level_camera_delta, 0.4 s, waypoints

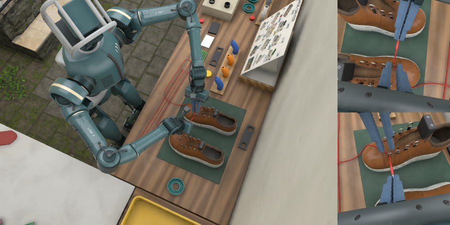R 72 1292 544, 43 81 40, 85 -22 -47, 2. L 109 1281 617, -2 89 -46, -85 22 47, 12. Base. Camera 1392, -2 90 43, 100 2 0

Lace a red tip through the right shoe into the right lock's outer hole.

R498494498500500500498 L480494466487503508501 B499500500
